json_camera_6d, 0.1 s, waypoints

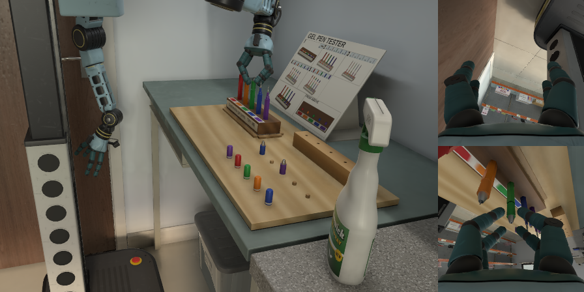R 102 -198 1122, -19 98 0, 93 18 -31, 19, tips 19 -17 131, 19 18 131, -19 17 131, -19 -16 130. L -530 67 1494, -54 80 25, 54 57 -62, 112, tips 19 66 131, 19 -66 131, -19 -66 131, -19 66 131. Base. Camera 1323, 5 -92 -40
{"right": {"position": [0.102, -0.198, 1.122], "rotation": [0.303, 0.060, 0.951, 0.934, 0.178, -0.309], "gripper": 0.019, "thumb": [0.019, -0.017, 0.131], "index": [0.019, 0.018, 0.131], "middle": [-0.019, 0.017, 0.131], "ring": [-0.019, -0.016, 0.130]}, "left": {"position": [-0.530, 0.067, 1.494], "rotation": [0.640, 0.201, 0.742, 0.542, 0.567, -0.621], "gripper": 0.112, "thumb": [0.019, 0.066, 0.131], "index": [0.019, -0.066, 0.131], "middle": [-0.019, -0.066, 0.131], "ring": [-0.019, 0.066, 0.131]}, "base": [0.000, 0.000, 0.000]}

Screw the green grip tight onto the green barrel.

{"right": {"position": [0.110, -0.197, 1.121], "rotation": [-0.258, 0.030, 0.966, 0.964, -0.064, 0.260], "gripper": 0.018, "thumb": [0.019, -0.017, 0.131], "index": [0.019, 0.018, 0.131], "middle": [-0.019, 0.017, 0.131], "ring": [-0.019, -0.018, 0.131]}, "left": {"position": [-0.530, 0.067, 1.494], "rotation": [0.645, 0.201, 0.738, 0.540, 0.563, -0.625], "gripper": 0.112, "thumb": [0.019, 0.066, 0.131], "index": [0.019, -0.066, 0.131], "middle": [-0.019, -0.066, 0.131], "ring": [-0.019, 0.066, 0.131]}, "base": [0.000, 0.000, 0.000]}
